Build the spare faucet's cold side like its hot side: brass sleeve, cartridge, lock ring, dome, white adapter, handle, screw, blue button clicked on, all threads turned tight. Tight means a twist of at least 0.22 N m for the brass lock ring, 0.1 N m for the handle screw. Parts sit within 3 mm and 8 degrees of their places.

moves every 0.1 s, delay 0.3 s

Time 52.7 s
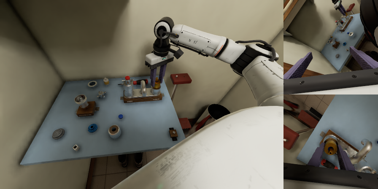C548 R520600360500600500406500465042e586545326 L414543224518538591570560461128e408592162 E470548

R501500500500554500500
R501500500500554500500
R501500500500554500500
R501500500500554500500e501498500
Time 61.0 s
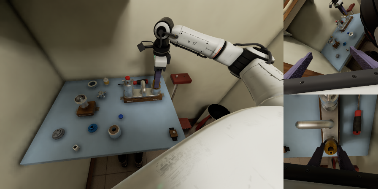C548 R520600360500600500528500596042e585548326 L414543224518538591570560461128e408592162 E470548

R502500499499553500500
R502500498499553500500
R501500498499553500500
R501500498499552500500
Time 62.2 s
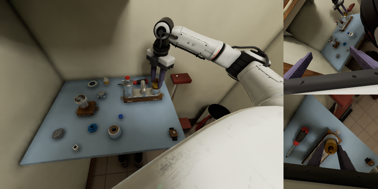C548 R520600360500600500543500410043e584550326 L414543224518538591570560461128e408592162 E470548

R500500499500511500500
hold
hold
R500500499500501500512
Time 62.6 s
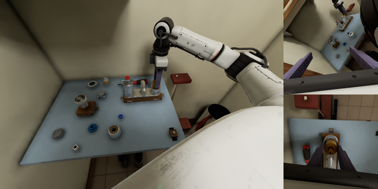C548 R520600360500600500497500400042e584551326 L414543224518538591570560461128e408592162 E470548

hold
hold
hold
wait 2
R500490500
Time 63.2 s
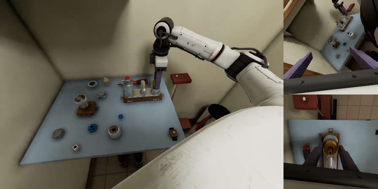C548 R520600360500600500496500400054e584551326 L414543224518538591570560461128e408592162 E470548

R500481500500496500522
R500485500500477500500e500489502
R499495500500456500500e504484501
R500500501500447500500
R500500500500446500500
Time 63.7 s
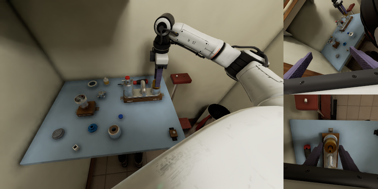C548 R520595360500600500511500401054e584548326 L414543224518538591570560461128e408592162 E470548

R500500500499446500500
R500500500500446500500
R500500500500446500500
R500500500500446500500
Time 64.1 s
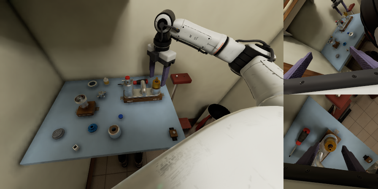C548 R520595360500600500574500432076e585545326 L414543224518538591570560461128e408592162 E470548

R500500500500446500500
R500500500500446500500
R500500500500446500500
R500500500500446500500
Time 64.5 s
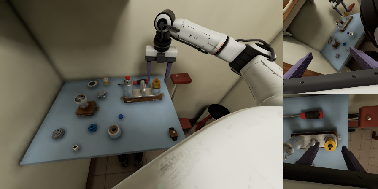C548 R520595360500600500600500509076e585545326 L414543224518538591570560461128e408592162 E470548

R500500500500446500500
R500500500500446500500
R500500500500446500500
R499498500500449501500
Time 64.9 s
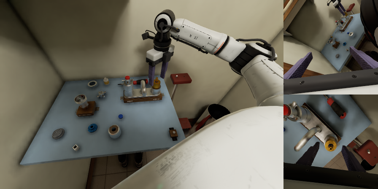C548 R520595360500600500560500580076e585544326 L414543224518538591570560461128e408592162 E470548

R495489497500468504500
R488480493500488507500
R477475486499495510500e502491500
R467474478497496513500e499494501
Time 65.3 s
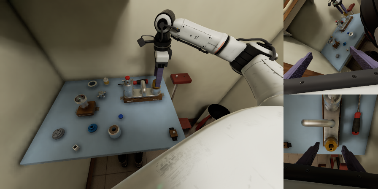C548 R520594360499600500488500599076e586544326 L414543224518538591570560461128e408592162 E470548

R462479471496496514500
R459488466496496515500
R460498462496496516500
R462506460496496516500
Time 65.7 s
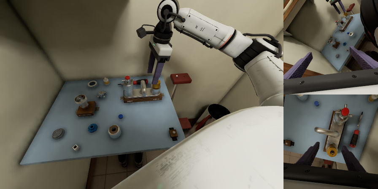C548 R506582350479598496478499598076e585542327 L414543224518538591570560461128e408592162 E470548

R466514459495496516500
R470519459495496515500
R473523459495496514500
R475525460495497513500
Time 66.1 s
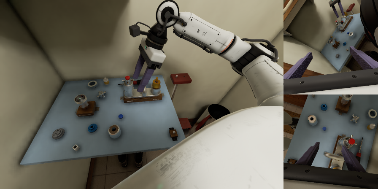C548 R490583335460591490473498596076e587547325 L414543224518538591570560461128e408592162 E470548

R477527461495497512500
R478529462496497511500
R481528467496497510500
R485525473496498509500
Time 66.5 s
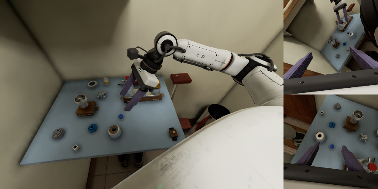C548 R477595315441579480467499595076e590556321 L414543224518538591570560461128e408592162 E470548

R490521483497498507500
R495517491497498505500
R498510497
hold
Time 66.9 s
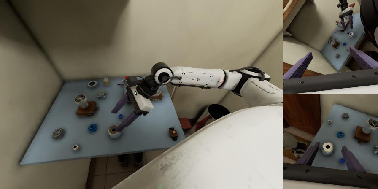C548 R470605304433570475464500593076e591565318 L414543224518538591570560461128e408592162 E470548

R500500500
hold
R499501500
R495506498
R491512497500500501500
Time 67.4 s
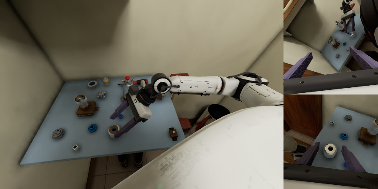C548 R469609303431567473463500593076e591566317 L414543224518538591570560461128e408592162 E470548

R493517498
R497519499500501500462
R499515500
R500510500500500500500
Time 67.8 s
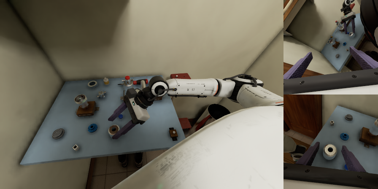C548 R467615302431567473463500593076e589569317 L414543224518538591570560461128e408592162 E470548

R501506500
hold
R500500500
hold
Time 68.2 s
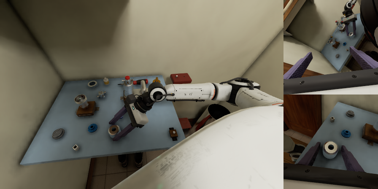C548 R466619302430566473464500593051e588571316 L414543224518538591570560461128e408592162 E470548

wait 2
R501489501500501500500
R504477504500503500500
R512468510500506501500
R520464516499508502500
R525463520499509502500
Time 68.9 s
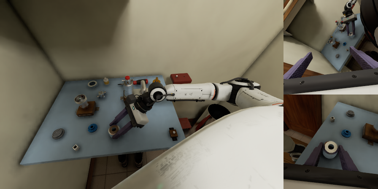C548 R467615302430567474465500594051e590569316 L414543224518538591570560461128e408592162 E470548

R527464523500509501500
R529465525500509500500
R530467526499510500500
R530469528499510501500
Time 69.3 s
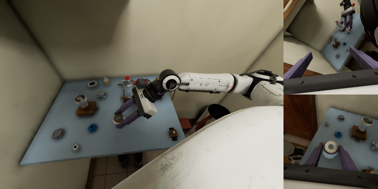C548 R478598311426565484479500598051e603557312 L414543224518538591570560461128e408592162 E470548

R530471530500510501500
R530473533500511500500
R530476535500512500500
R531481538500512500500
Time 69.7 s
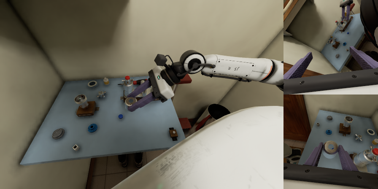C548 R492583323424564496494500600051e615542303 L414543224518538591570560461128e408592162 E470548

R531485541500513500500
R529493543500513499500
R527500544500513499500
R524508540500513499500
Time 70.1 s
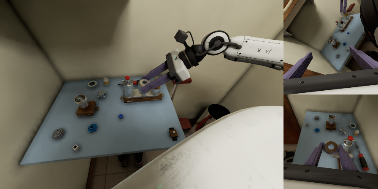C548 R504575338424564508511501599051e621531294 L414543224518538591570560461128e408592162 E470548

R519513533500511499500
R512515522500509499500
R507514513501507499500
R503508505501504499500
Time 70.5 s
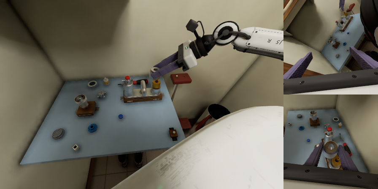C548 R516576356428565522530501595051e622529292 L414543224518538591570560461128e408592162 E470548

R501502501
hold
hold
R499509500
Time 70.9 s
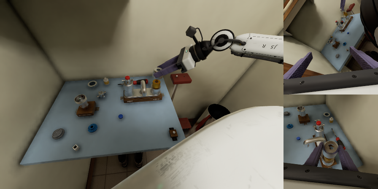C548 R518581361431566528538500593051e622529292 L414543224518538591570560461128e408592162 E470548

R499517500
R500518500
R500515500
R500511500
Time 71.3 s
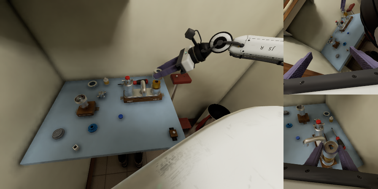C548 R518585361430566528537500593051e622530293 L414543224518538591570560461128e408592162 E470548

R501508500
R500507500
R500507500
R500511500
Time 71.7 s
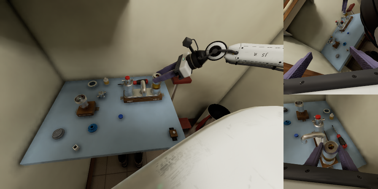C548 R518590361431566528538500593051e621531294 L414543224518538591570560461128e408592162 E470548

R500514500
R500515500
R500513499
R500507500
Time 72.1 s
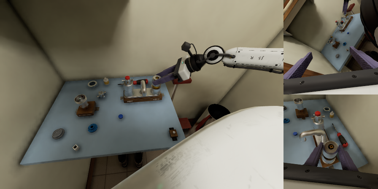C548 R518596361431566528538500593051e621532295 L414543224518538591570560461128e408592162 E470548

hold
hold
R500501500500500500512
hold
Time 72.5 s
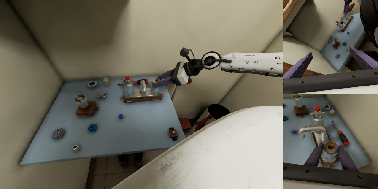C548 R518598361431566528538500593051e620533295 L414543224518538591570560461128e408592162 E470548

hold
hold
hold
hold
hold
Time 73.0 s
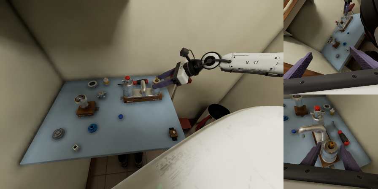C548 R518599361431566528538500593063e620533295 L414543224518538591570560461128e408592162 E470548

hold
R500488500
R499475499
R493464495500495501500
R485460490500489502479
R473467483500485502500
R463478476501483502500
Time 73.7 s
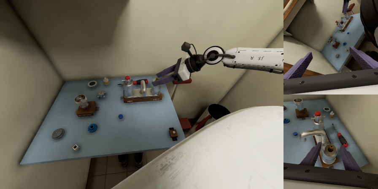C548 R517589360429566526535500594063e621531294 L414543224518538591570560461128e408592162 E470548

R457490471501482502500
R456499469500481502500e478526527
R457508468500482502500e474526526
R459513468500483502500e473527523
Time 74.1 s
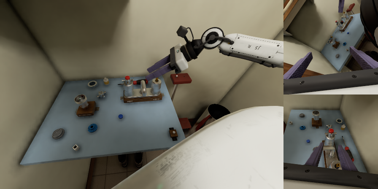C548 R499578348423563505507500600042e616540302 L414543224518538591570560461128e408592162 E470548

R462518466500484501500e471525521
R463519467500484501500
R463520467500485501500
R464522467500486500500
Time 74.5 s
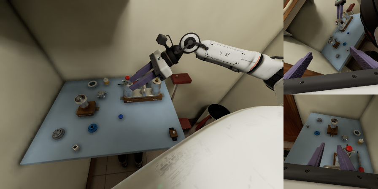C548 R481585334423562485480499598042e603552313 L414543224518538591570560461128e408592162 E470548

R465522466501486500500
R466521467501486501500
R466520467500487500500
R465520466500488500500
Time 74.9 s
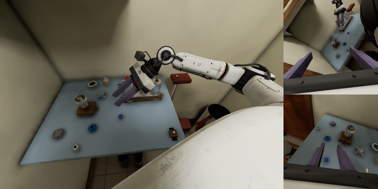C548 R467593321427562470461499592042e587562320 L414543224518538591570560461128e408592162 E470548

R465519466500488500500
R465519467500487500500
R465518467501487500500
R466517467501488499500
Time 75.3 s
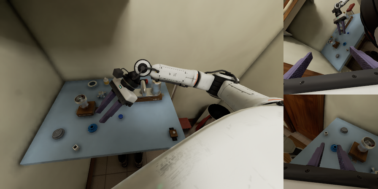C548 R451602306435561456443499582042e569571323 L414543224518538591570560461128e408592162 E470548

R469515471500488499500
R475513476500489499500
R484510484500491499500
R492508491501493499500
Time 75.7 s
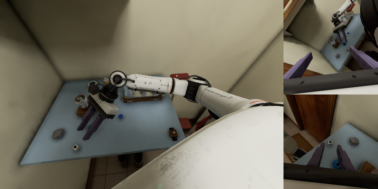C548 R436610291446562444428500569042e547575322 L414543224518538591570560461128e408592162 E470548

R497504497
hold
hold
hold
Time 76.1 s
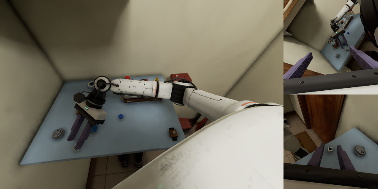C548 R431614286453563438421500561042e537575321 L414543224518538591570560461128e408592162 E470548

hold
R496508495500499500500
R493515492499499501465
R495517494
R499514498500500500500
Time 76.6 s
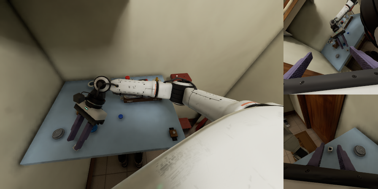C548 R431614286453563439421500561042e537576320 L414543224518538591570560461128e408592162 E470548

R500508500
hold
hold
hold
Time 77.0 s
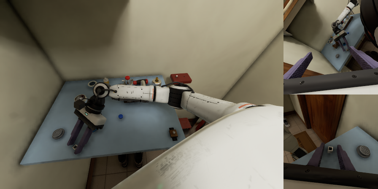C548 R429620284453562438420500560028e536579318 L414543224518538591570560461128e408592162 E470548

hold
R503490502500502500500
R507480506500504500500
R516475515500506500500
R525475522500507500500
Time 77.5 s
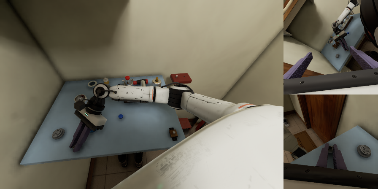C548 R429620284453563438421500561015e537578319 L414543224518538591570560461128e408592162 E470548

R531476526499508500500
R533477527499508500500
R534477528500507500500
R534478529500507500500
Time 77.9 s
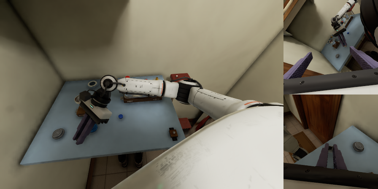C548 R439608293445563445429500570015e551574323 L414543224518538591570560461128e408592162 E470548

R534478529499508500500
R535478529499508500500
R534478529500508500500
R534479529500509500500
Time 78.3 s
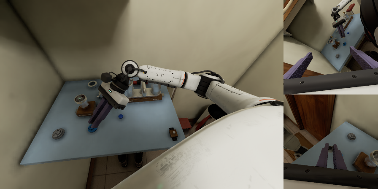C548 R455598306438562452438500579015e569568325 L414543224518538591570560461128e408592162 E470548

R534479530499509500500
R535479530499509500500
R535481530500509499500
R535483531500509500500e530479488
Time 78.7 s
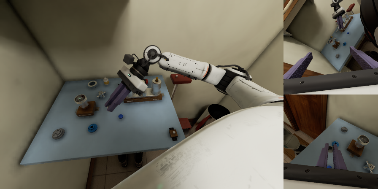C548 R469589318433562460448500586015e586561322 L414543224518538591570560461128e408592162 E470548

R536485532500509500500
R537486532500509500500
R537489533500509500500
R537492533500509500500
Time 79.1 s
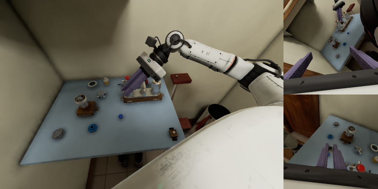C548 R485581331428562469461500592015e600553316 L414543224518538591570560461128e408592162 E470548

R537495533500509500500
R537497533500509499500
R533501530500509499500
R528504525500508500500
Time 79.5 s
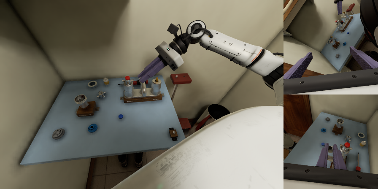C548 R502576346424562480474500597015e609546309 L414543224518538591570560461128e408592162 E470548

R520506518500507500500
R512508512500506499500
R505505506
R502502502500501500500
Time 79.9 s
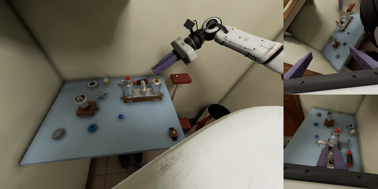C548 R516577358422562490487500599015e613543305 L414543224518538591570560461128e408592162 E470548

hold
R500500499
R499501499
R499507500
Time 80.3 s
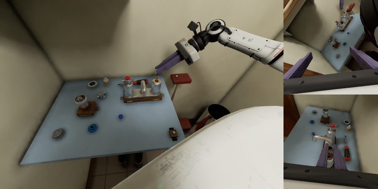C548 R518579360422562493491500600015e614542304 L414543224518538591570560461128e408592162 E470548

R499514500
R499515500
R500512500
R500508500
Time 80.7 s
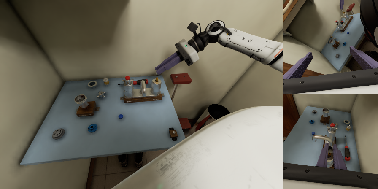C548 R518582360422562493491500600015e614543304 L414543224518538591570560461128e408592162 E470548

R500506500
R500507500
R500509500
R500514500500500500500
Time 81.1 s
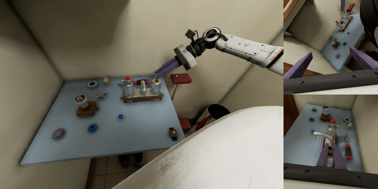C548 R518586360422562493491500600015e614543304 L414543224518538591570560461128e408592162 E470548

R500518500
R500507500
hold
hold
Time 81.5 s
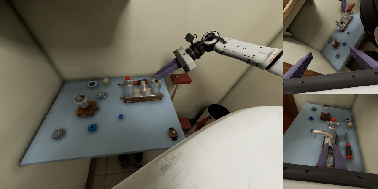C548 R518590360422562493491500600015e614544304 L414543224518538591570560461128e408592162 E470548

hold
R500501500500500500514
hold
hold
hold
